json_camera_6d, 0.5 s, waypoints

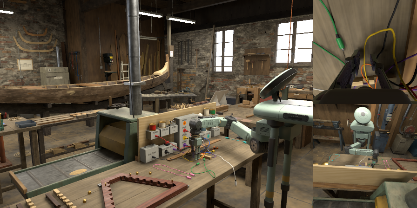R 283 386 1756, 1 99 16, -58 -13 80, 29. Base. Camera 698, -2 -99 -16
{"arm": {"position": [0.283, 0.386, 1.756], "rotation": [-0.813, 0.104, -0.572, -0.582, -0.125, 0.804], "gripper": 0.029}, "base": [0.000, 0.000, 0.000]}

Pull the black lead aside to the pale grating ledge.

{"arm": {"position": [0.283, 0.401, 1.759], "rotation": [-0.815, 0.103, -0.570, -0.579, -0.124, 0.806], "gripper": 0.026}, "base": [0.000, 0.000, 0.000]}
